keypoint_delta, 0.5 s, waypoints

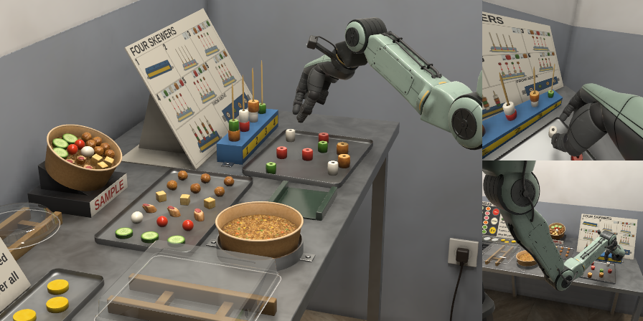R 121 593 1748, -42 91 -5, -13 0 99, 17, tips 19 31 149, 20 81 150, 8 52 89, -13 48 80. Base. Camera 672, -1 38 93, 100 2 0

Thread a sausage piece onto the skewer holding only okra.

R556525497522501473501501457t500500500i500500500m500500500r500500500 B500500500
